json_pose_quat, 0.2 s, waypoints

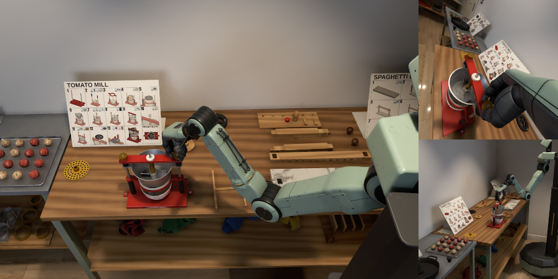R 377 569 1041, 0 1 -100, 65 76 1, 18, tips 18 36 148, 31 70 149, 8 75 150, -13 51 67. Base. Camera -422 375 1948, 70 7 -72, 8 -100 -2
{"arm": {"position": [0.377, 0.569, 1.041], "rotation": [0.002, -0.344, -0.939, -0.004], "gripper": 0.018, "thumb": [0.018, 0.036, 0.148], "index": [0.031, 0.070, 0.149], "middle": [0.008, 0.075, 0.150], "ring": [-0.013, 0.051, 0.067]}, "base": [0.000, 0.000, 0.000]}

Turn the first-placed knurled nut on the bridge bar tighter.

{"arm": {"position": [0.378, 0.568, 1.042], "rotation": [-0.001, -0.435, -0.901, -0.002], "gripper": 0.003, "thumb": [0.025, 0.069, 0.136], "index": [0.028, 0.055, 0.144], "middle": [0.007, 0.056, 0.141]}}
